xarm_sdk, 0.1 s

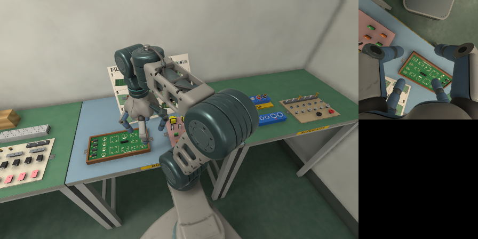R 412 -40 966, 0 1 -100, 53 85 1, 88, tips 0 -51 158, 56 0 158, 0 56 158, -56 0 158. Base. Head -37 45. Camera 5 114 1436, 56 -42 -71, -60 -80 0
arm.set_servo_cartesian([412.4, -39.6, 966.1, 179.5, -0.3, 148.3])
arm.set_gripper_position(468)
arm.move_thumb(0.0, -51.4, 157.7)
arm.move_index(55.8, 0.0, 157.9)
arm.move_middle(0.0, 55.9, 157.9)
arm.move_ring(-55.9, 0.0, 157.9)
base.move(0.0, 0.0, 0.0)
head.move(-36.9, 45.5)

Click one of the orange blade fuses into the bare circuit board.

arm.set_servo_cartesian([404.7, -87.4, 953.6, 180.0, -0.3, 139.9])
arm.set_gripper_position(355)
arm.move_thumb(0.0, -38.9, 157.7)
arm.move_index(43.8, 0.0, 157.9)
arm.move_middle(0.0, 43.8, 157.9)
arm.move_ring(-43.8, 0.0, 157.9)
head.move(-36.8, 45.5)
